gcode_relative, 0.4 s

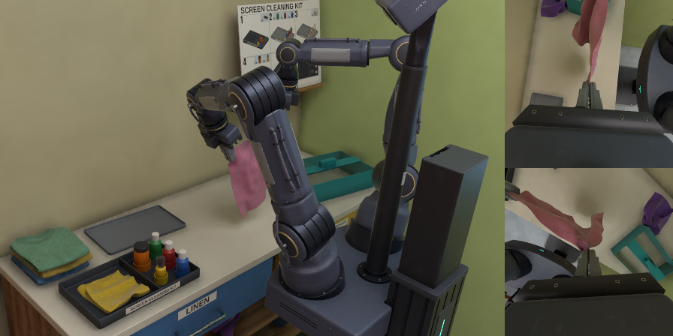R 402 -93 307, 4 2 -100, 61 -79 1, 2. L 417 88 259, 4 -50 -87, -100 -4 -3, 2. Base. Camera -549 1070 854, 61 -68 -41, -72 -69 7

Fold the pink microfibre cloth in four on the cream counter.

T1 G91 G1 X-12.4 Y2.8 Z-33.1 A-0.9 B1.6 C4.4 S0.0
T2 G91 G1 X-21.9 Y9.1 Z4.0 A12.3 B1.3 C-0.9 S0.0
